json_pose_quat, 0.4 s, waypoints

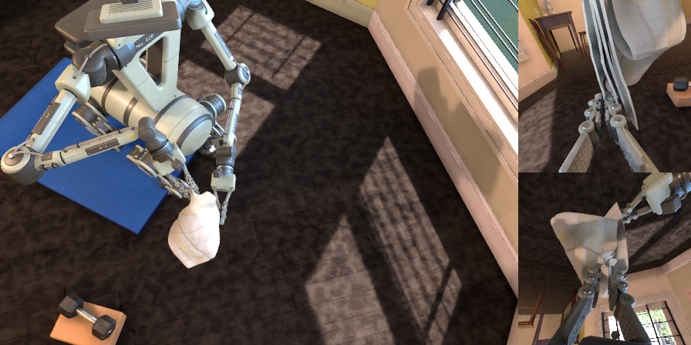R 527 -284 596, 56 -2 -83, 35 91 22, 10. L 583 -232 379, 54 -80 -24, -83 -56 0, 2. Camera 1000 -649 1728, -27 42 -87, 80 60 4
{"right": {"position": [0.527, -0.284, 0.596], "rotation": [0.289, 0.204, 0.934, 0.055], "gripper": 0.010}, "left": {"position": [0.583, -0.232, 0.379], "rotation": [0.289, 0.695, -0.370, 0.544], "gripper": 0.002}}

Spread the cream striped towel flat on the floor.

{"right": {"rotation": [0.290, 0.202, 0.934, 0.054], "gripper": 0.006}, "left": {"position": [0.582, -0.220, 0.382], "rotation": [0.296, 0.691, -0.379, 0.540], "gripper": 0.000}}
